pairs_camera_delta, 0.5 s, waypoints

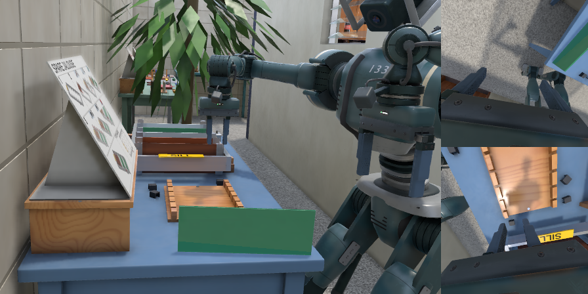R -10 -20 1252, -5 97 23, -99 -1 -16, 34. L 272 50 706, -4 98 21, -37 -22 91, 110. Base. Camera 417, 5 -97 -22

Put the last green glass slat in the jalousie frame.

R: position x=+56 y=+42 z=-140 rotation rx=+1.3 ry=-30.8 rz=-7.1 | L: position x=+0 y=+0 z=+0 rotation rx=+0.0 ry=+0.0 rz=+0.0 | base forward=+0 left=+0 turn_left=+0.0
